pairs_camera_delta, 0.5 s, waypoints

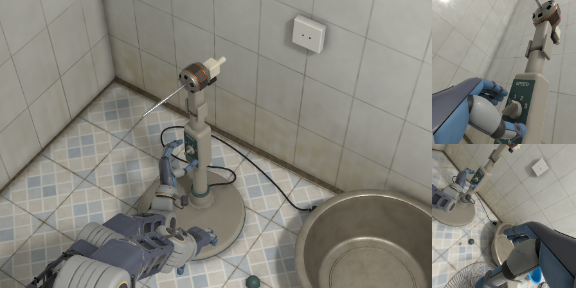R -52 250 1634, 1 62 78, 55 -66 51, 81, tips 13 -10 103, 18 89 104, 3 90 105, -11 90 102. L -84 25 2049, 69 -57 44, 61 79 6, 56, tips 13 -5 104, 18 -73 105, 3 -73 105, -11 -74 102. Camera 1950, -1 -62 -79

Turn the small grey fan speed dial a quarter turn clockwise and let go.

R: rotation rx=+0.1 ry=+0.0 rz=+0.0 | L: position x=-20 y=+19 z=-24 grip=+1 thumb thumb_x=+0 thumb_y=+0 thumb_z=+0 index index_x=+0 index_y=+0 index_z=+0 middle middle_x=+0 middle_y=+0 middle_z=+0 ring ring_x=+0 ring_y=+0 ring_z=+0
